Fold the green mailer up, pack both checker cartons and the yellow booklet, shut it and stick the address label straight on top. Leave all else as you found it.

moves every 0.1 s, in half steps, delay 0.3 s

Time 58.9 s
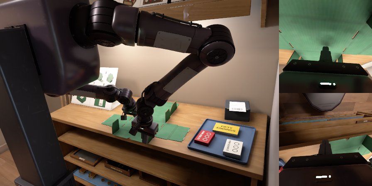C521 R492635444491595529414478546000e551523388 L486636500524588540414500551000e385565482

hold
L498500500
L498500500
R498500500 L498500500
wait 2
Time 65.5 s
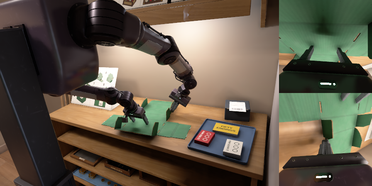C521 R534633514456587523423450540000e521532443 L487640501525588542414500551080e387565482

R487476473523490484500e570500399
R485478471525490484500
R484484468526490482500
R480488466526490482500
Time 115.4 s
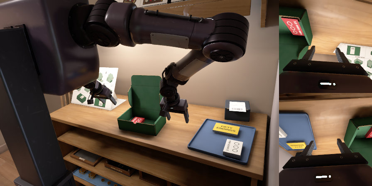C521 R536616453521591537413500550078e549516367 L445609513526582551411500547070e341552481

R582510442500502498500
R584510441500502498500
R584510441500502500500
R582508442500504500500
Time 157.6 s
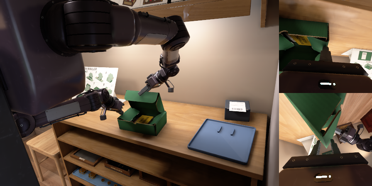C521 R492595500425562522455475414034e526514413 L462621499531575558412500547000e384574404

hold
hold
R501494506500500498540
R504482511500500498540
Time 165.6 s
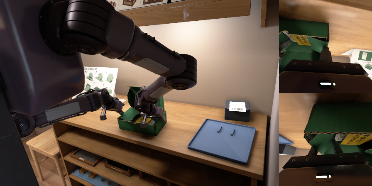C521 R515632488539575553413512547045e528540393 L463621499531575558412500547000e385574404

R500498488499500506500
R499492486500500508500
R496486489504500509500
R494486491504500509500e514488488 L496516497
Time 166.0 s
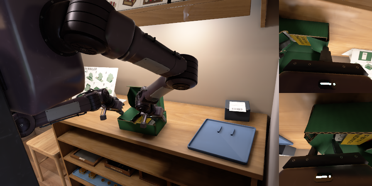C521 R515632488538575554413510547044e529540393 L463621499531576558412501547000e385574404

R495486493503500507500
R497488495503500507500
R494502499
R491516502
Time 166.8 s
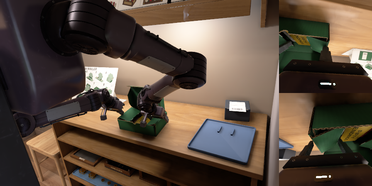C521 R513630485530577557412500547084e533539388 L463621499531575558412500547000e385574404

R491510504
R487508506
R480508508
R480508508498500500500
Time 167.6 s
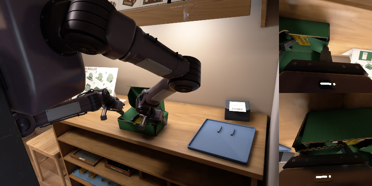C521 R511634487531576557412499548084e529541390 L463621499531575558412500547000e385574404

R498474502503500505500e513486494
R502476502506500511500
R504478503510500520500
R507478503516500525500
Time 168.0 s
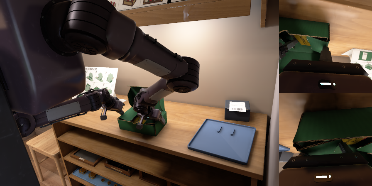C521 R509633488530577557412500548085e529542391 L463621499531575558412500547000e385574404

R507476505517500528500
R505476505515500529500
R505478505515500529500
R505480505515498529500e515492472
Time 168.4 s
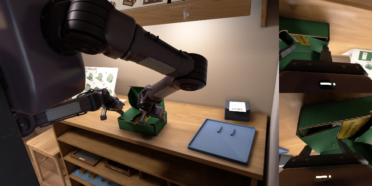C521 R510628488520575563413483547085e534539385 L463621499531575558412500547000e385574404

R505482505514498525500e512492480
R506484503511500518500
R502490502506500509500
hold
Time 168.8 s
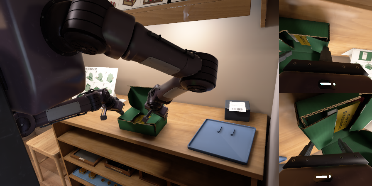C521 R512623489503570571420459544085e537537378 L463621499531575558412500547000e385574404

hold
R500502498503500505460
R505504495504502509460
R508506489506502513460
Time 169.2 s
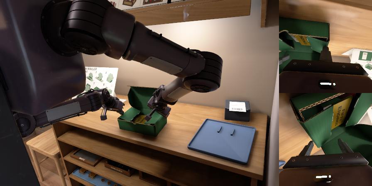C521 R513621489497566575424450541085e538537375 L463621499531575558412500547000e385574404

R510504488509502516500
R512504488511502518471
R510504490511502518500
R506502491510500514500
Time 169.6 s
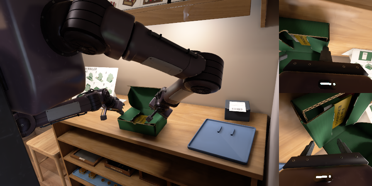C521 R514622488493564577428444540071e539538373 L463621499531575558412500547000e385574404

R505504493505500507500
R498506498497502495500
R491508504491500484500
R489508506486500475500
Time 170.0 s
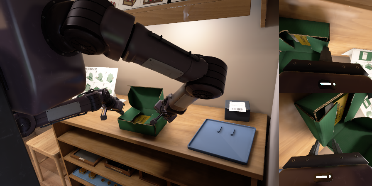C521 R517623486487556582436432536042e538539369 L463621499531575558412500547000e385574404

R491512504481500470500e498492532
R491514504480500468500e497492538
R491514504482500468500e493498537
R493518503482500468500
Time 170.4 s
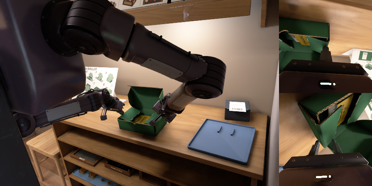C521 R517624486493562579430441540042e538539371 L463621499531575558412500547000e385574404

R495520503480500466500
R496520501480500468500
R498518500482500468500
R502520498482500466500
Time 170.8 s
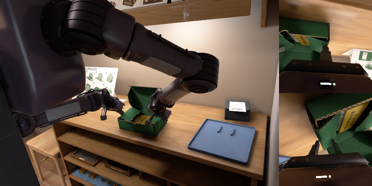C521 R515628487510572569418466547042e537538378 L463621499531575558412500547000e385574404

R505520497480500468500e471508543
R507520493481502472500e472506540
R507520493484502477500
R507520493490500486500
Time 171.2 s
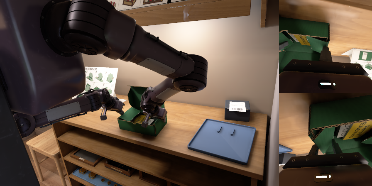C521 R515631487528576559413494549042e532540387 L463621499531575558412500547000e385574404

hold
hold
R505518493494502497500
hold
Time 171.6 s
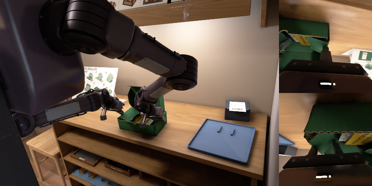C521 R515632487540575552414511549045e528541393 L463621499531575558412500547000e385573404

hold
hold
R500508498
R496502499
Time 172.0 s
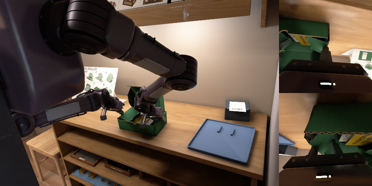C521 R515632487540575552414512549044e528541393 L463621499531575558412500547000e385573404

R496500499
R496500499
hold
hold
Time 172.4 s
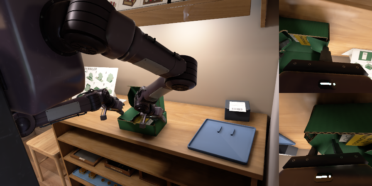C521 R515632487541576551414513550044e528541393 L463621499531575558412500547000e385574404

Le493504513
Le478506528
Le468506541
Le467504545
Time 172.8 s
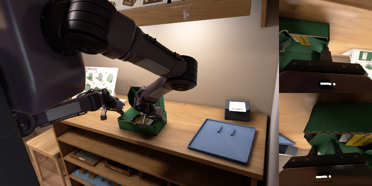C521 R515632487541576551414513550044e528541393 L463621499531575558412500547000e385574404

Le470502543
L492506499
L492496500
L498488498496500499500
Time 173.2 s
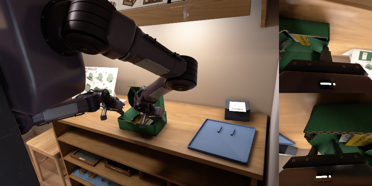C521 R515632487541576551414513549043e528541393 L463621499531576558412500547000e378575411

L505480497495500493500
L519474495493502482500
L532472494491504474500
L534474494491504474500
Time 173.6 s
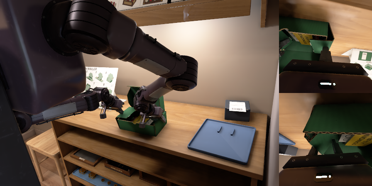C521 R515633487541576550414513549043e528541393 L463620500532576556412502547000e375575414

L527478495492502478500
L515486497496502487500
hold
hold
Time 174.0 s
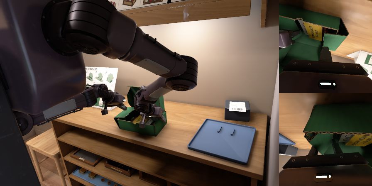C521 R515633487541576550414513549043e528541393 L469614499546573550415520548000e379574408

hold
L516508499503498496500
L535520498505498495500
L538528501507498497500
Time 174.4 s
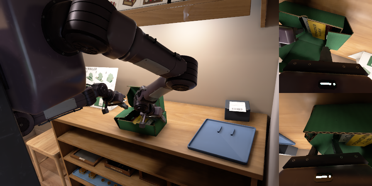C521 R515633487541576550414513549043e528541393 L471613498549572549416524548000e381574406

L530532504
L517536507502500498500
L506534509
L494526511503500505500
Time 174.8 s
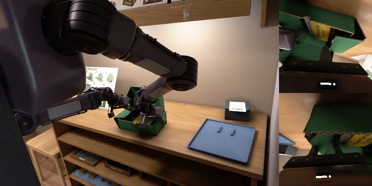C521 R515633487541576550414513549043e528541393 L478618499550569552416524548000e384574407

L483514515506500509500
L475506516508500514500
L469500514509500516500
L466498516509500516500
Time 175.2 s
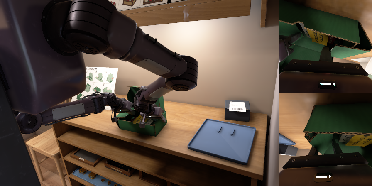C521 R515633487541576550414514549043e528541393 L479625501548569554415521549000e386574410

L464500518508500514500
L464502518506500509500
L466500518505500507500
L468498518505500507500
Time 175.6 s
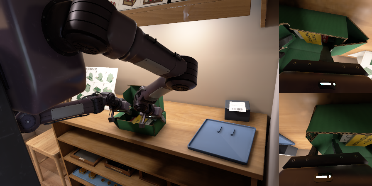C521 R515633487541576551414513549042e528541393 L473625505541571558414508550000e384574413

L471498515503500507500
L482500507
hold
hold
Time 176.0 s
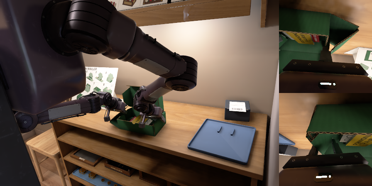C521 R515633487541576550414513549042e528541393 L466625509536570561414501550000e380575415

hold
hold
L501498496
hold
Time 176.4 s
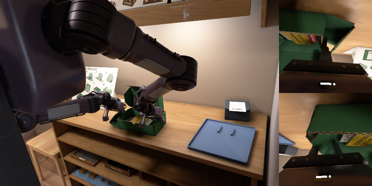C521 R515633487541576550414513549042e528541393 L464625510536571561414501550000e379575416

L500498498
hold
hold
L501498496502500500530
L503498496
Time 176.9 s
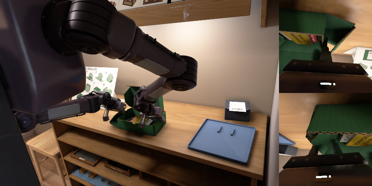C521 R515633487541576550414514549042e528541393 L465625510536571561414501550000e379575415

L505500495
L505500495
L503500494
L503498494
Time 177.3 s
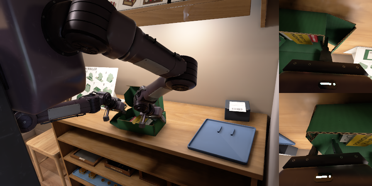C521 R515633487541576550414514549042e528541393 L465625509536571561414500550000e380575416

L503498494
L505500497
L507508505502500498500
L510516514505500497500
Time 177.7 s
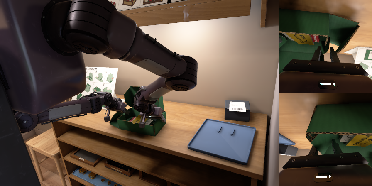C521 R515633487541576550414514549042e528541393 L467625508536571561414500550030e380575415

L511520518505500497500
L509524518505500497500
L506518513
R498500500 L498498498
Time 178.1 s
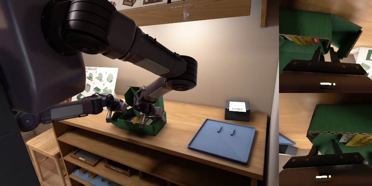C521 R515632487541576550414514550042e528541393 L469627510537569563414500550030e382575417

L497492493
R500498500
hold
hold
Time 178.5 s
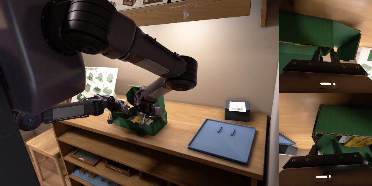C521 R515633487541576550414514550042e528541393 L470628512537567564413500550030e383574418

L500506502
R498498498 L501514506
L502518509502500498500
R498498498500500498500 L502518509
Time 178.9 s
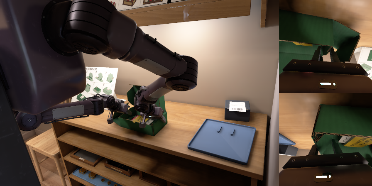C521 R515633487541576550414513549042e528541393 L470628512537567564414500550030e383575418

L502518509
R498498498 L503518507
L505516507
L504512509
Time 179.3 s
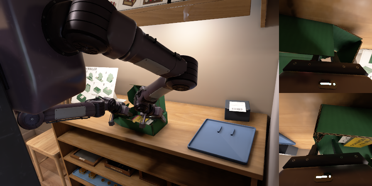C521 R515633487541576551414514550042e528541393 L470633514538566565413500550030e385574419

L501514504500500500500
L500512502
hold
hold
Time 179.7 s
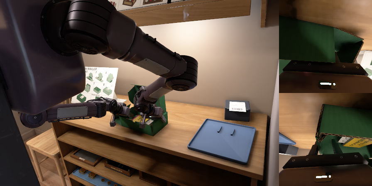C521 R515632486541576551414514550042e528541393 L471634516537567565413500550030e387574421

L500510502502500498470
hold
hold
hold
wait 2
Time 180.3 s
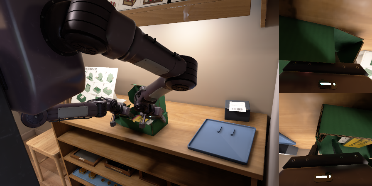C521 R515632486542576551414514550042e528541393 L471635516537567565413500549030e387574422

L504510499502502500500
R498500500500500500500 L510512502502504500500
L513512507502506502500
L513512508500506502500
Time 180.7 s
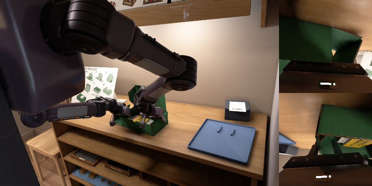C521 R515632487542576550414514550043e528541393 L471635516538567564413501550006e387574422

L513514507499506504500
L511514506497506504500
L511516506497506504500
L511516506497506506500
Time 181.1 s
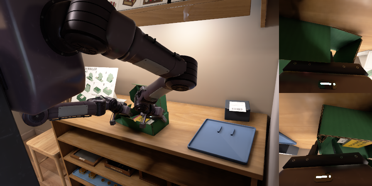C521 R516632486542575550415514550043e528541393 L473635518541568561416501555004e387573424

L511516506495506505500
L513516508495506505500
L511516504497504506500
L506516499
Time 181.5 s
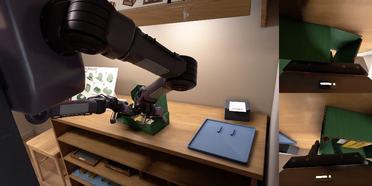C521 R517632486543575550415515550043e528541393 L475635520544569558420501560004e388573427

hold
hold
R492498500501506504500
R494498501503516507500
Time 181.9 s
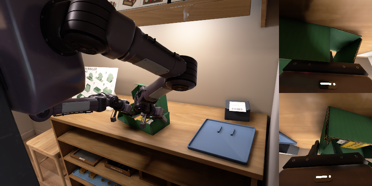C521 R517632486543575550415515551044e528541393 L477635522545570555422501563004e389572430

R500500502505524507500
R504500501505530505500
R507502497503528505500
R507504497500520502500
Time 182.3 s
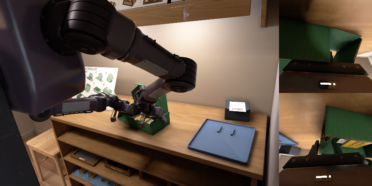C521 R517632486544576548418513556043e527543393 L477635522545570555422501563004e389572430

R507510495495510495500
R505512495493502493500 L501514496
R503508496495500495500
hold
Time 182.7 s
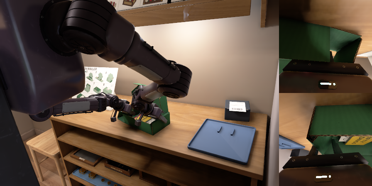C521 R518633486551576540430509571042e522547393 L477635521545570555422501563004e390572430

hold
hold
hold
R505500497500500500490
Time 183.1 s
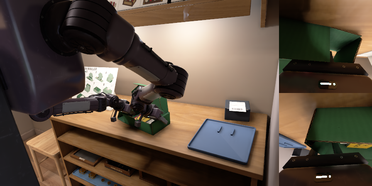C521 R518634486554576537431514571042e520548395 L477635521545570555422501563004e390572430

R509500494500500500490
R512500492500500500460
R510500492500498500460
R507500493502500500460
R507498495504500503471
R503500496505500505500
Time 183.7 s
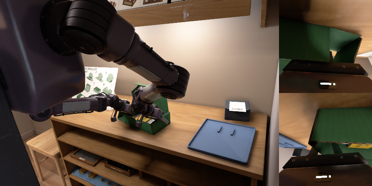C521 R520634485554576537431514571042e521548394 L477635521545571555422500563004e390572430

R505500495503502505500
R508500491504502503500e509494496
R510502490502504502500
R512502490500504500500
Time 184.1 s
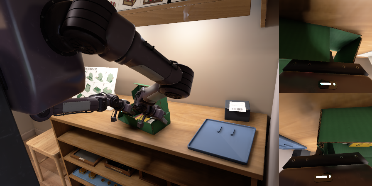C521 R520634484550576541430508571012e524547391 L477635521545571555423501563004e390572431

R510502490500502500500
hold
R509498494
hold
